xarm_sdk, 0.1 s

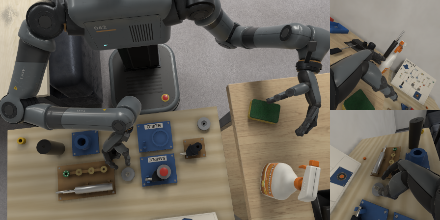R 516 -81 58, 74 23 -63, 5 -96 -28, 15, tips 17 24 124, 25 68 125, 6 44 75, -13 40 67. L 445 426 286, 53 -78 -33, -83 -56 0, 96, tips 17 13 122, 29 -106 124, 6 -107 125, -18 -107 121. Camera 539 76 1013, -20 2 -98, 12 99 0
right.set_servo_cartesian([515.7, -81.5, 57.6, -155.8, -46.2, -15.0])
right.set_gripper_position(130)
right.move_thumb(17.0, 24.5, 123.9)
right.move_index(25.4, 67.5, 124.7)
right.move_middle(5.6, 43.8, 75.2)
right.move_ring(-13.1, 40.3, 67.1)
left.set_servo_cartesian([444.7, 426.0, 285.8, -179.3, -70.9, -56.9])
left.set_gripper_position(850)
left.move_thumb(16.8, 12.6, 122.0)
left.move_index(29.1, -105.9, 123.5)
left.move_middle(5.6, -106.9, 124.6)
left.move_ring(-18.0, -107.0, 121.0)

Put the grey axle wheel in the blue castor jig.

right.set_servo_cartesian([520.0, -79.8, 52.4, -155.7, -45.8, -14.8])
right.move_thumb(17.1, 24.5, 123.9)
right.move_index(26.0, 67.7, 124.7)
right.move_middle(5.6, 43.8, 75.0)
right.move_ring(-13.1, 40.3, 67.2)
left.set_servo_cartesian([444.3, 425.8, 286.1, -179.4, -70.9, -56.9])
